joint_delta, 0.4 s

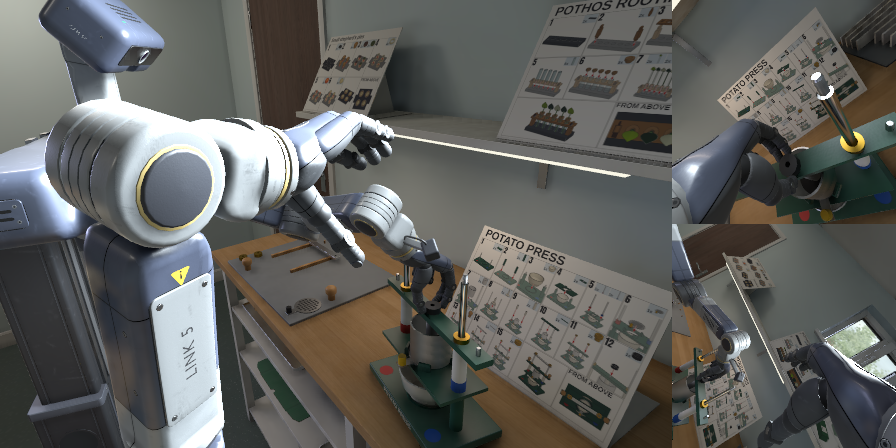R joints 81 70 -5 102 118 -102 -34, 320 -361 539, 67 23 -71, 36 73 58, 96, tips 15 -12 123, 21 106 124, 4 106 125, -13 107 122, -28 104 102. L joints -19 71 -59 64 21 -101 76, 536 -129 234, -1 0 -100, -97 -24 1, 27, tips 14 -26 124, 23 -70 125, 6 -66 124, -10 -41 57, -21 -41 51. Torso joints 710. Base. Camera 192 -739 675, 25 90 -37, 96 -28 -6

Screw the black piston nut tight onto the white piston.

R499501500502500501502500 L342573558210458383783501t500501500i500500500m500499501r500501509l500502508 B500500500
